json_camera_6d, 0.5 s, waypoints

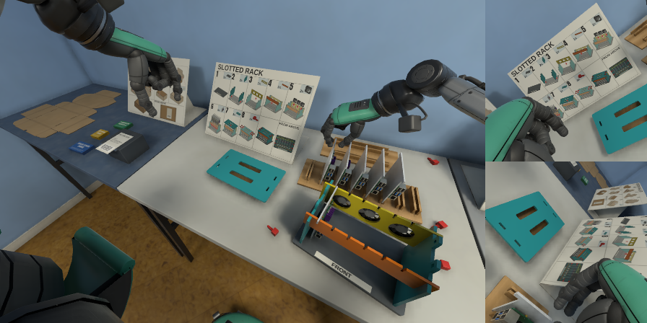R 263 -54 519, 11 59 80, -89 -30 34, 12, tips 15 33 125, 24 60 125, 6 60 126, -10 41 66, -21 40 60. L -159 -123 380, 6 72 69, -47 63 -62, 36, tips 15 -12 125, 15 -82 125, 6 -44 74, -10 -40 66, -21 -39 59. Base. Head 28 37. Camera 1289, -6 -72 -69
{"right": {"position": [0.263, -0.054, 0.519], "rotation": [-0.440, 0.754, -0.488, -0.891, -0.297, 0.345], "gripper": 0.012, "thumb": [0.015, 0.033, 0.125], "index": [0.024, 0.060, 0.125], "middle": [0.006, 0.060, 0.126], "ring": [-0.010, 0.041, 0.066], "little": [-0.021, 0.040, 0.060]}, "left": {"position": [-0.159, -0.123, 0.380], "rotation": [0.882, 0.283, -0.378, -0.468, 0.629, -0.621], "gripper": 0.036, "thumb": [0.015, -0.012, 0.125], "index": [0.015, -0.082, 0.125], "middle": [0.006, -0.044, 0.074], "ring": [-0.010, -0.040, 0.066], "little": [-0.021, -0.039, 0.059]}, "base": [0.000, 0.000, 0.000], "head": [0.486, 0.642]}

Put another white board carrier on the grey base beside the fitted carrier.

{"right": {"position": [0.264, -0.035, 0.540], "rotation": [-0.449, 0.753, -0.482, -0.887, -0.311, 0.341], "gripper": 0.003, "thumb": [0.015, 0.039, 0.125], "index": [0.024, 0.056, 0.125], "middle": [0.006, 0.055, 0.126], "ring": [-0.010, 0.041, 0.065], "little": [-0.021, 0.039, 0.060]}, "left": {"position": [-0.159, -0.123, 0.380], "rotation": [0.882, 0.283, -0.378, -0.468, 0.629, -0.621], "gripper": 0.036, "thumb": [0.015, -0.012, 0.125], "index": [0.015, -0.081, 0.125], "middle": [0.006, -0.044, 0.074], "ring": [-0.010, -0.040, 0.066], "little": [-0.021, -0.040, 0.059]}, "base": [0.000, 0.000, 0.000], "head": [0.486, 0.642]}
